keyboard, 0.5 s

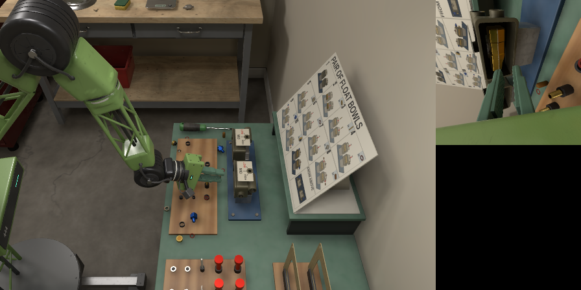R 23 897 667, 91 38 16, -33 90 -29, 16. Base. Camera 1866, 1 75 67, 100 -1 0

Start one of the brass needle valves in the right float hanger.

> a20 f2 w6 k17 q8 j23
